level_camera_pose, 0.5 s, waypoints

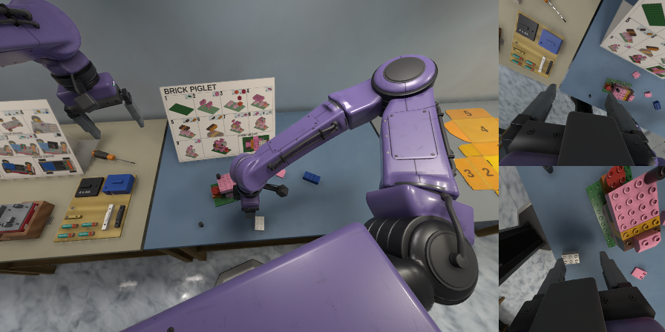R 1 594 232, 0 100 1, -4 -1 100, 66. L -329 356 346, 0 100 0, 92 0 38, 94. Base. Camera 696, 0 84 54, 100 0 0
R500648308500600501496499600066 L418589337500600500592500538094 B500500500

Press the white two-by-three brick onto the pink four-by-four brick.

R509662299500600500505500600066
